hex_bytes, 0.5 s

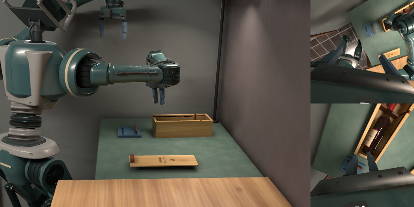R 35 494 1802, 11 99 6, 76 -4 -65, 28. L -181 192 1774, 0 100 0, 85 0 -53, 110. Base. Camera 1486, 1 27 96, 100 -3 0

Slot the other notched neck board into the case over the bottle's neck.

56B6858AA87477E379BF9800800800800800800000800800800
